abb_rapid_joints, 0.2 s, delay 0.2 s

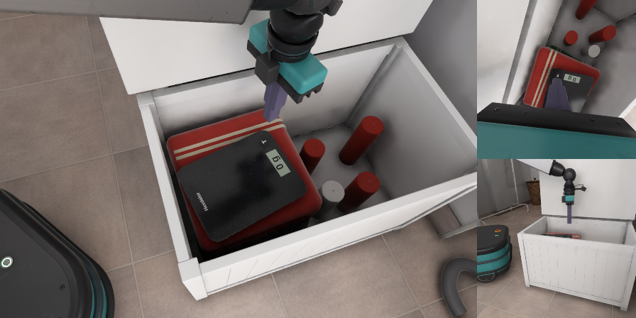R joints 23 66 236 0 -66 -4, 686 -274 387, 0 0 -100, -33 -95 0, 0. Torso joints 441. Camera 342 -410 897, 40 22 -89, 59 -81 6
MoveAbsJ [23.4,66.2,235.9,0.2,-66.0,-4.4], vmax, fine, tool0;
g_MoveTo 0.0;
Set_torso [440.7];

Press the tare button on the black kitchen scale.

MoveAbsJ [23.4,66.6,233.0,0.2,-66.4,-4.4], vmax, fine, tool0;
Set_torso [394.0];
